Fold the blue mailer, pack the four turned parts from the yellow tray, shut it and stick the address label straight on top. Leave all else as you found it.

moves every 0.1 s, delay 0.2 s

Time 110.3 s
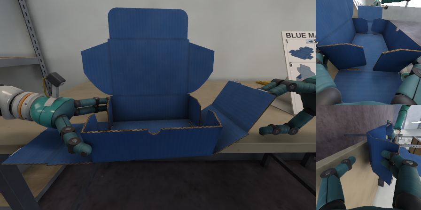C522 R556532312410543506457410502060t500461646i512538647m488538646e631495237 L471536316597524507508499400126t500600627i512403632m488402632e373509250 E500522

Lt500494505i500506504m500505503
L500500499m500505502
L501500499t500497502i500503502m500502501
L501500499t500497503i500505503m500503501
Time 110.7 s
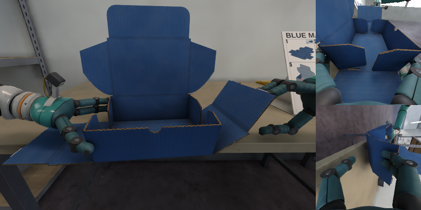C522 R556532312410543506457410502060t500461646i512538647m488538646e631496237 L471536316597524507508499400126t500597630i512407635m488407635e373509250 E500522

hold
Lt500498502m500501500
Li500504502
hold
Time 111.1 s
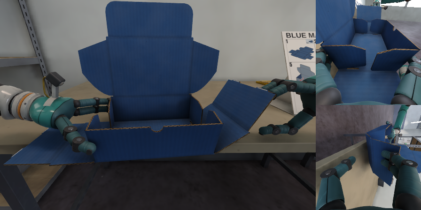C522 R556532312410543506457410502060t500461646i512538647m488538646e631496237 L471536315597524507508499400126t500595632i512410636m488411637e373509250 E500522

R500500502 L501501500500499501500t500499501i500501501
R501500505500499499500 L502502500500499502500t500500501i500499500m500501500
R502500507500498499500 L502503500500499502500t500501499i500498499m500499500
R502499508500497499500e497498511 L503503501499499503500t500503497i500497498m500497498
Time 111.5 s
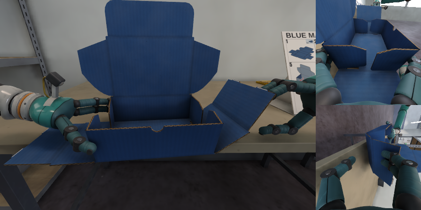C522 R556532312410543506457410502060t500461646i512538647m488538646e630496238 L471536315597525507508499400126t500595632i512411637m488411637e373509250 E500522

R502499508 L503503500499498503500t500504496i500496497m500495497
R503499508500498499500 L503503500500498503500t500507493i500490493m500490494
R502501506500498499500 Li500488492m500489494
L501501500500500501500t500504496i500490493m500492495
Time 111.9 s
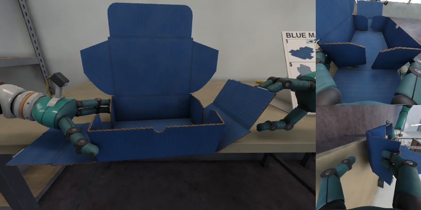C522 R557532315410544503456410501060t500461646i512538647m488538646e629495242 L472537315595529509510498401126t500598629i512407634m488409635e372507250 E500522

R500500501 Lt500501499
Lt500502498i500501500
hold
Li500502501
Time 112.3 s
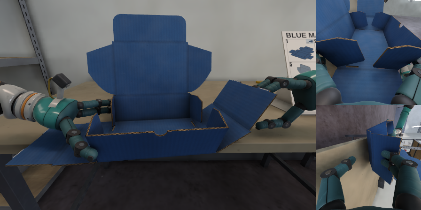C522 R557532317411545501455411500060t500461646i512538647m488538646e628496244 L472538315595531510511498401126t500602626i512394626m488398629e372507251 E500522

hold
hold
R490497500500498500500
R479494501500496499500 Li500497498
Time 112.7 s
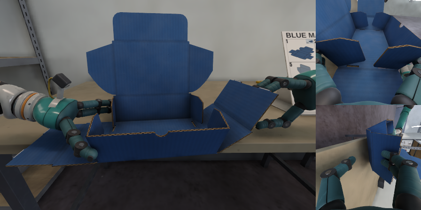C522 R557532317411545501455411500060t500461646i512538647m488538646e628496244 L472538315595531510511498401126t500602626i512399629m488398629e372507251 E500522

R475493501500496498500
R476494500500497498500 Li500498498
R475494499500497498500 Li500501501
R476495499500497499500
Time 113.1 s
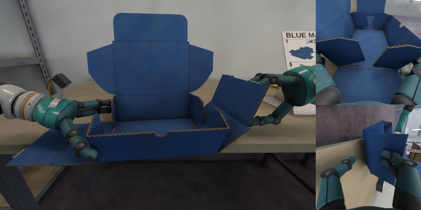C522 R550530317411546497454411498060t500461646i512538646m488538646e626497248 L472538315595531510511498401126t500602626i512396627m488398629e372507251 E500522

R486497500e497498508 Li500501501
R495499500e500496503 Lt500502497
Re501498500 Li500502502
hold
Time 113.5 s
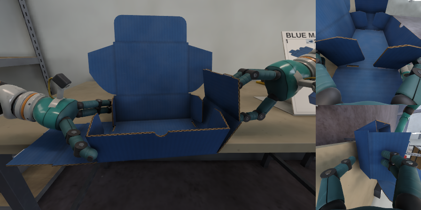C522 R541528317412547494453412496060t500461646i512538646m488538646e624497252 L472538315595531510511498401126t500602626i512396627m488398629e372507251 E500522

Lt500504496i500503502
R500500500500500499500i500501500 Lt500503498i500502502m500505503
Lt500502499i500501501m500513509
Lt500497502i500503502m500501501
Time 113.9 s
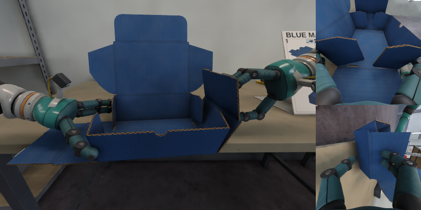C522 R541527317412547494453412496060t500461646i512538646m488538646e624496252 L472538315595531510511498401126t500600627i512397628m488398629e372506251 E500522

Lt500495503i500504503m500498499
Lt500495504i500504504m500497498
hold
R498500500 Lt500498502i500504503
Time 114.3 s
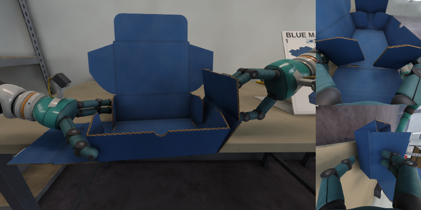C522 R541527317413548494452412496060t500461646i512538646m488538646e624496252 L472538315595531510511498401126t500600627i512398629m488402632e372506251 E500522

R486500500 Li500505503m500501500
R473500499500499500500i500500501
R467499498500499497500 Lt500498502
R467498497501500494500 Lt500497503m500501501
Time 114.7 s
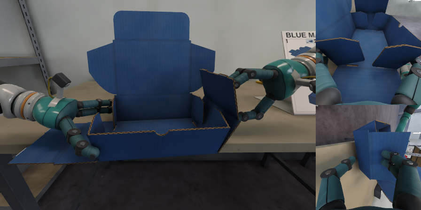C522 R539527317412548494452412496060t500461646i512538646m488538646e624497253 L472538315595531510511498401126t500599628i512400630m488403632e372506251 E500522

R475498497501500489500 Lt500496503i500503502m500502501
R484498498501500484500 Lt500495504i500504503m500503502
R489498500502500482500 Lt500495504i500505503m500503502
R491499500502500482500 Lt500495504i500505504m500503502
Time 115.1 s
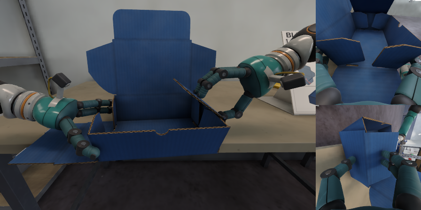C522 R526527316417556493444417495060t500461646i512538647m488538646e620496260 L472538315595531510511498401126t500598629i512401631m488404633e372506251 E500522

R492500499502500482500e489480521 L501500501t500494504i500506504m500504502
R492500499502500482500i500500499e487481522 Lt500493505i500507505m500504503
R492500499502500482500 Li500508505m500504502
R493501499501500483500t500502499 Lt500492505i500510506m500506503
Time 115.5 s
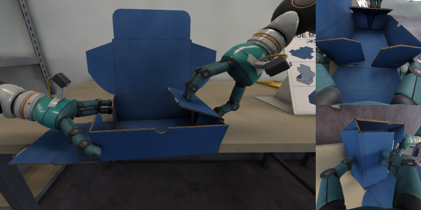C522 R522527316435576495424435494061t500460646i512538647m488538646e616488269 L472538315595531509511498401126t500595631i512403632m488408635e372506251 E500522

R496500500501500490500t500503500 Lt500491506i500510506m500507504
R498501500t500504500 Li500509505m500507503
R499501500500500499500t500505500 Lm500507503
R499501500 Lt500492505i500507504m500508504
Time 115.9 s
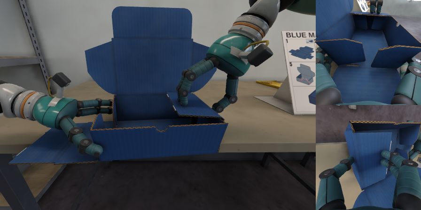C522 R520527316454588496412453493063t500458645i512538646m488538646e611482277 L472538315595531510511498401126t500593633i512406634m488411637e372506251 E500522

Rt500506500 Lm500508504
Lm500509504
Rt500507500m500501501 Lm500509505
Lm500510505
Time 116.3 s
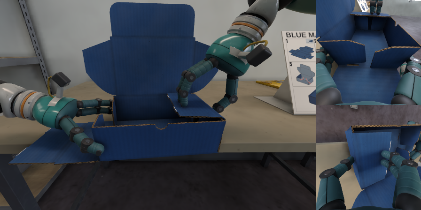C522 R521527316455589497411455493062t500458646i512538646m488538646e610482277 L472538315595531510511498401126t500590635i512410636m488414638e372506251 E500522

Rt500507499
R498503499501500497500t500501500i500492501m500491500 Lt500487507i500509505m500516507
R499508500504501490500t500505499i500496500m500496499 Lt500485507i500510505m500518507
R499512499506502485500t500506499m500496499 L502501499t500485508i500510505m500519508
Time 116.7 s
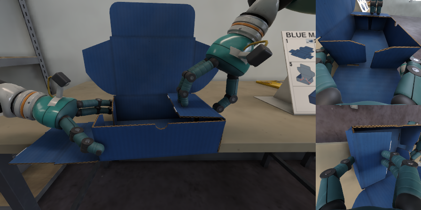C522 R521527316455589497411455493062t500459646i512538646m488539647e610482277 L472538316595531510511498401126t500590635i512411636m488415639e372506251 E500522

R499513499508502484500t500508499i500496499m500498499 Lt500487506i500513506m500518507
R498512499509501484500t500507500m500498500 Li500514506m500519507
R498512499509501483500i500495500m500497500 Lt500486506i500515506m500520507
R499512498509501483500t500505500 Li500516506m500520507
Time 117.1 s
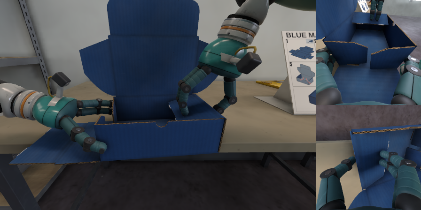C522 R521531316473596506404474492054t500463645i512534646m488534646e605480282 L472538316595531510511498401126t500586637i512417640m488418640e372506251 E500522

R499513498509501484500t500505500i500496500m500497500 Lt500485507m500521507
R500512498509500484500t500506499i500496500m500497500 Li500516506
R500512498509499483500t500506499i500496500m500497500
R500509499507499487500t500507499i500495500m500496500
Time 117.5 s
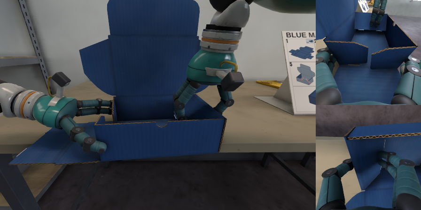C522 R521535316498598519400499492048t500466645i512531646m488531646e596479288 L472538316595531510511499401126t500587637i512419640m488419641e372506251 E500522

R500505499t500508499i500494499m500496499 Lt500485507i500517507
R500503499501500498500t500509498i500494499m500495499
Rt500510498i500493499m500495499
R499502499499499500500t500511498i500492499
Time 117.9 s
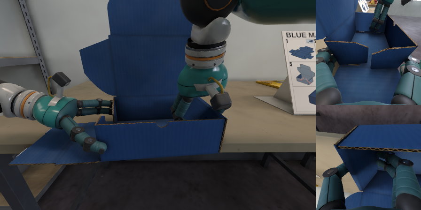C522 R522538316515594529402518493042t500468645i512528646m488527646e588480292 L472538316595531510511499401126t500587637i512419641m488420641e372506251 E500522

Rt500512498m500496500 Lt500486507m500518507
Rt500513497i500493498m500496499
Rt500514497i500492499m500495499
Rt500515496i500492498 Lt500487506i500516506m500516506
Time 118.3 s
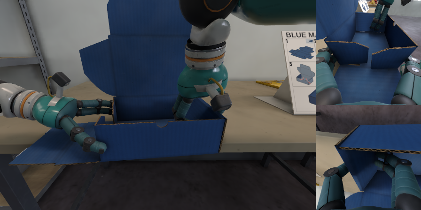C522 R522538316516594530402519493035t500471645i512525646m488522645e588480292 L472538316595531511512499401126t500588637i512419641m488420641e372506251 E500522

Rt500511497i500496499m500499500 Lt500488506i500515506m500515505
R498503499501499500500t500514497i500495499m500499500 Lt500489506i500514506m500513505
R499506499505498496500t500516495i500494498m500497499
R501508499508497495500t500519495i500491498m500494499 Lt500489506i500513505m500512505
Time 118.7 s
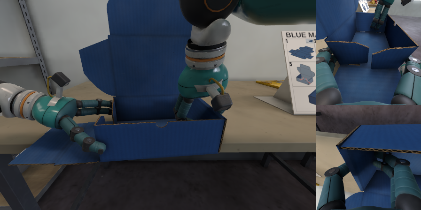C522 R522538316516594530402519493030t500472645i512521645m488518644e588480292 L472538316595531511512499401126t500589636i512420641m488420642e372506251 E500522

R501508498508497497500t500519494i500491498m500494498 Lt500490505i500512504m500511504
R502507498506498499500i500491498m500495498e502502499 Li500510504m500510504
R504508499504499500500t500519494i500490498e504501498 Lt500491505i500509504m500509504
R505508500502499500500t500520493i500489497m500495498 Lt500490505i500510504m500511504
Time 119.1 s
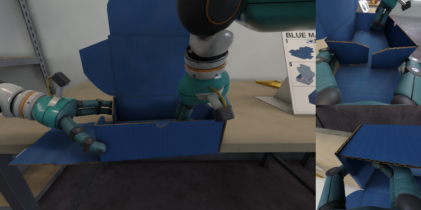C521 R523539316520589540403525493024t500476644i512520644m488514644e587481293 L472538316595531511512499401126t500589636i512420641m488420642e372506251 E500522

R505507500i500487497m500493498 Li500512505
R505507500
Rt500520492i500485496m500491497
R504507500 Li500513505m500512504
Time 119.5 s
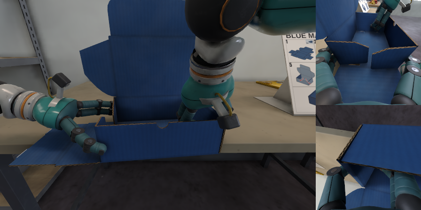C521 R524539316518588545403524493024t500477644i512521645m488515644e588480292 L472538316595531511512499401126t500588636i512419641m488420642e372506251 E500522

R504507500t500521492i500483496m500489496
Lt500489506m500513505
Rt500522491i500482495m500487495 Li500515506m500514505
Lt500488506
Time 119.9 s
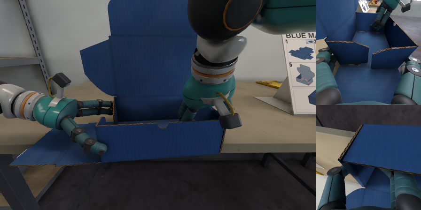C521 R524539316518588545403524492023t500478644i512521645m488515644e589480292 L472538316595531511512499401126t500589636i512420641m488420642e372506251 E500522

Lm500513505
Lt500489506i500513505m500512505
Li500512505
Lt500490505i500511504m500511504
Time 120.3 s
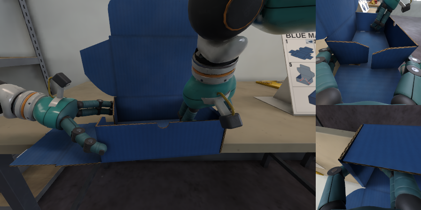C521 R525539316518588545403524492022t500479644i512520645m488515644e589480292 L472538316595531511512499401126t500589636i512420642m488420642e372506251 E500522

Li500509504m500510504
R502507500 Lt500491504i500508503m500508503
Rt500523490i500483495m500486494 Lt500491505
Li500510504m500509504
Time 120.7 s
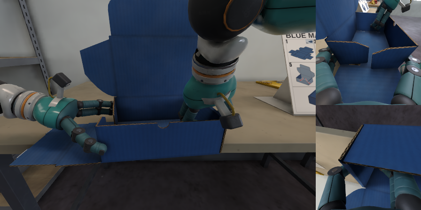C521 R525539316518588545403524493019t500480644i512519645m488514643e589480292 L472538316595531511512499401126t500589636i512420641m488420642e372506251 E500522

Lt500489506i500514506m500513505
hold
Rt500521491i500489497m500489496 Li500515506
Li500513505m500512505
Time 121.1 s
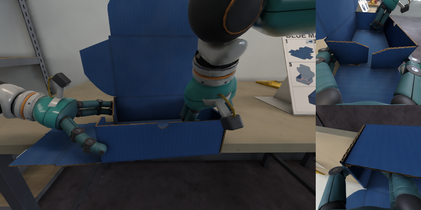C521 R526540316520587545403525493011t500483643i512513644m488509642e589480292 L472538315595531511512499401126t500589636i512419641m488420642e372506251 E500522

Lt500490506i500511505m500511505
Rt500521491i500490496m500489495 Li500510504m500510504
Lt500491505i500508504m500508504
Ri500491497m500490496 Lt500493504i500505502m500505502
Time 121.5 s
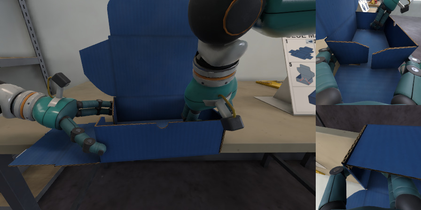C521 R526540316520587545404526493006t500485642i512510644m488507642e589480292 L472538316595531511512499401126t500589636i512420641m488420642e372506251 E500522

Lt500494503i500502501m500502501
Lt500496502i500501500m500500499
Li500501500
Lt500495503i500503502m500502501
Rm500489495 Lt500492504i500508504m500507503
L492499497500500498500t500486507i500516507m500514506
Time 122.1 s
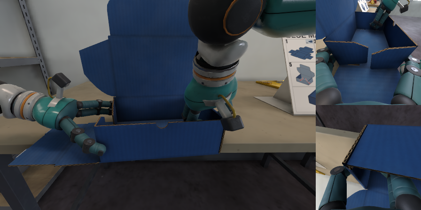C521 R526540316520587545404526493005t500486643i512509644m488506642e589480292 L472538315595531510511498401126t500589637i512417640m488417640e372506251 E500522

L481495493501499495500t500487506
L478494485502500495500t500489505i500514506m500512505
Ri500489495m500486493 L480495477504501497500t500491505i500510504m500508504
L488496471505502499500t500499502i500495499m500495499
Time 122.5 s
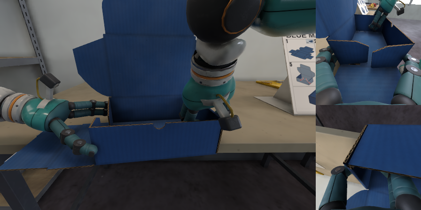C522 R525540316519587545403525492005t500488643i512510645m488508643e588480292 L468537313596527511512499401126t500586638i512422643m488422643e371507247 E500522

L493497469506503500500t500509496i500484493m500485494e489491476
Ri500492497 L497498478504503500500i500484492
L499500492i500491495
Li500499499
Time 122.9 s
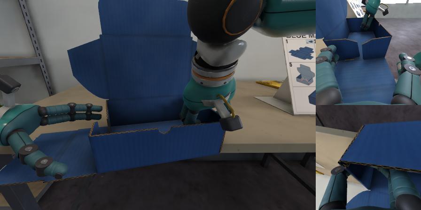C521 R525540316519587545403525492004t500487643i512510644m488508642e589480292 L462535301596525510509506401126t500584640i512417641m488418642e365504236 E500522

Rt500519491i500489496m500484493
R500500500500500500500 L500500500
hold
hold
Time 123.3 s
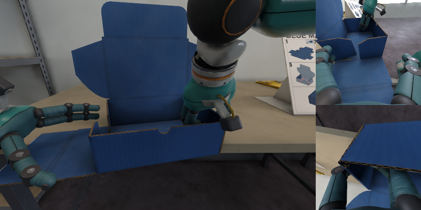C521 R525540316519587545403525492004t500487643i512510644m488508642e589480292 L462535300597524509508506401126t500587638i512413639m488414639e365504234 E500522

hold
hold
R501504500499500500500 L499501501
R502506499498501500500 L499501502501501500500
L499501502
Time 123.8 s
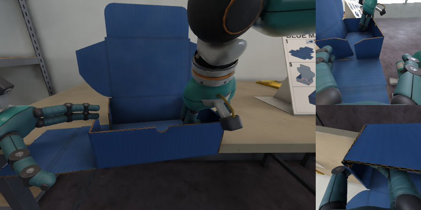C522 R525540316519587545403525492004t500487643i512510645m488508643e589480292 L462535300597524509508506401126t500587638i512413639m488414639e365504234 E500522

L500500501500501500500
R503506499499500500500
hold
Rt500520490i500488495m500483492
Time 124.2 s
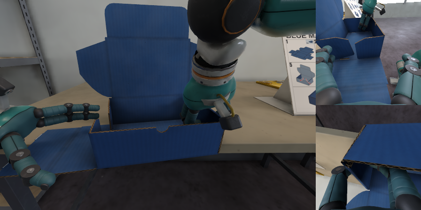C521 R525540316519588544403524493004t500487643i512510645m488508643e589480292 L462535300597524508507507400126t500587638i512413639m488414639e365504235 E500522

R502506499
L501498501501500501500t500497502i500505503m500506503
L503485504507503507500t500489507i500513508m500514507
L507472507514506513500i500513507
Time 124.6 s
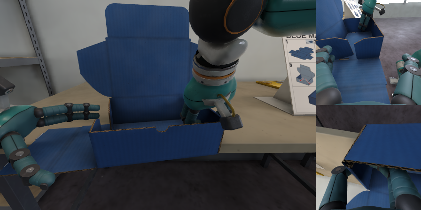C521 R525540316518588544403524492004t500488643i512510645m488508643e589480292 L462535300597524508507507400126t500587638i512413639m488414639e365504235 E500522

L508467508517508515500t500490505i500512504m500510504
L509468507518508515500t500491503i500512502m500509502
L510473508517509515500t500493501i500512501m500514501
L512478509517511514500t500495500i500513500m500513500e505475528
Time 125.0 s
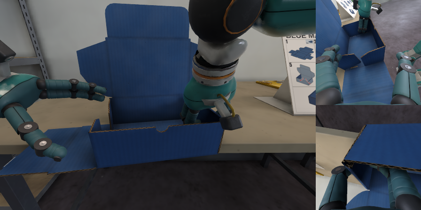C521 R525540316518588544403524492004t500488643i512510645m488508643e589480292 L465524303591540506494528404126t500575645i512428646m488428646e363494241 E500522

L513482509517512514500t500494500i500512500m500512500e508483528
L513485508516513513500t500490500i500512500m500512500e510490527
L514487508515514513500t500490500i500512500m500512500
L515488509516514513500t500491500i500512500m500512500
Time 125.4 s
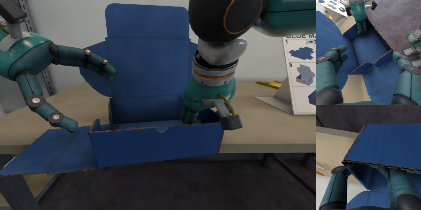C521 R525540316518588544403524492004t500488643i512510645m488508643e589480292 L470515306582557505471548417105t500566646i512444647m488444647e364483253 E500522

L517490509515514512500t500492500i500512500m500512500
L518492509514515512500t500491500i500512500m500512500
L520493510514516512500t500490500i500512500m500512500
L522494511513517512500t500490500i500505500m500505500
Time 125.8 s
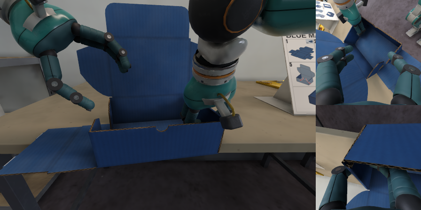C521 R525540316518588544403524493004t500488643i512510645m488508643e589480292 L476511309571570503446558439079t500555646i512459647m488459647e371481265 E500522

L524496511512518512500t500490500i500505500m500505500
L525498512511519511500t500490500i500504500m500504500
L527501513510519511500t500489500
L530503514510518512500t500498500i500503500m500503500
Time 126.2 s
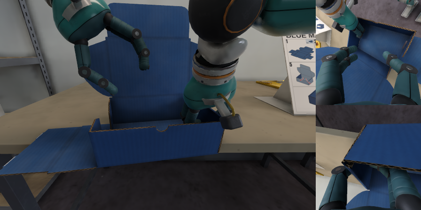C521 R525540316518588544403524492004t500488643i512510645m488508643e589480292 L486509313558581500423555468058t500542646i512467647m488467647e384480280 E500522

L535507517510514513500t500490498i500510498m500509498
L539512520509509514500t500497500i500502500m500502500
L541519519507501511500t500488498i500506499m500506499e551493521
L540524517506494507500t500500501i500495501m500496501
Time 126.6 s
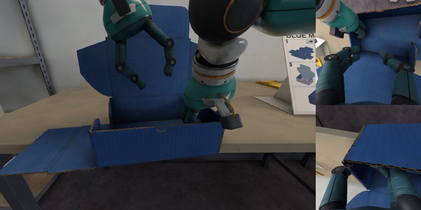C521 R525540316518588544403524493004t500488643i512510645m488508643e589480292 L500512319543590501410543496042t500533645i512474646m488474646e403477293 E500522

Rt500519491i500488496m500482491 L534523512503494503500t500501500
L528519506501497501500
L516512503i500498500
L505504501
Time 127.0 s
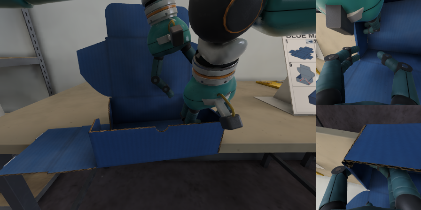C521 R525540316518588544403524492004t500487643i512510645m488508643e589480292 L516521325533594508406534495042t500530645i512471647m488472647e423477300 E500522

hold
hold
Rt500518492i500491497m500485493 L496504499500496500500
Rt500514494i500493498m500488494 L493508498500493500500
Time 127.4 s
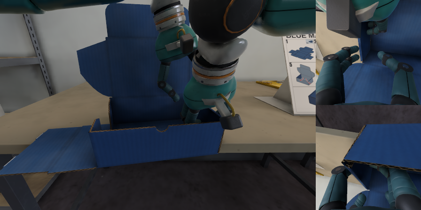C521 R525540316518588544403524492004t500487643i512510645m488507642e589480292 L518523325533594508406534494044t500531645i512470647m488471647e427478300 E500522

Rt500512496i500495499m500490496 L494509499500494500500
Rt500510496i500497499m500491496 L498508500
Rt500509497i500498500 L499507500
Rt500508497 L498507500
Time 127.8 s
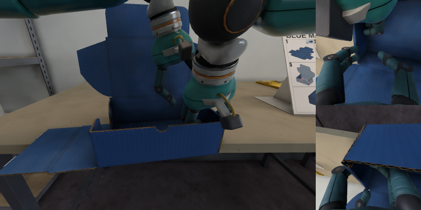C521 R525540316518588544403524492005t500487644i512510645m488508643e589480292 L516526325533594511407534487044t500531645i512470647m488471647e425480300 E500522

Rt500507497i500499500m500492497 L497508500
R502506499m500493497 L497508500
Rt500507498m500493498 L497507500
R502506499m500494498 L498506500
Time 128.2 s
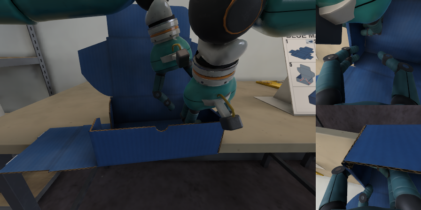C521 R525540316518588544403524492005t500486644i512511646m488507642e589480292 L515529325532594511407534487044t500531645i512470647m488471647e424481299 E500522

R502507499t500507498 L498506500
L498505500
R502507499 L499503500
hold
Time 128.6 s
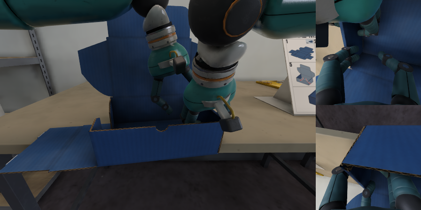C521 R525541316518588544403524492006t500486645i512511646m488507642e589481292 L514531325532594511407534487044t500531645i512470647m488471647e423483299 E500522

hold
hold
Rm500495499 L501490501500502500500
L503481502500503500500
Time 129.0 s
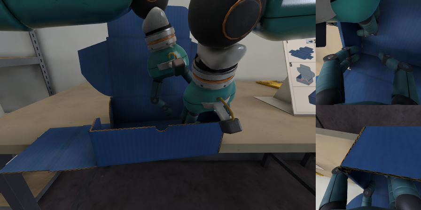C521 R525541316518588544403524492006t500486645i512511646m488507642e589481292 L514532325532594511407534487044t500531645i512470647m488471647e422483298 E500522

L506482502
R502505500 L507489501500501500500
L506496501
L504500501
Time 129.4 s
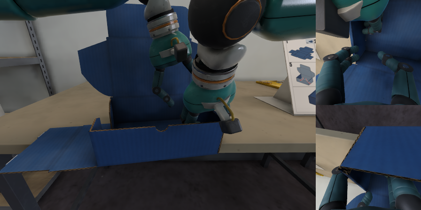C521 R525541316518588544403524492006t500486645i512511646m488507642e589481292 L515525325533594510406534490044t500531645i512470647m488471647e424480299 E500522

L502504501
L501506501
L499508500
L498507500
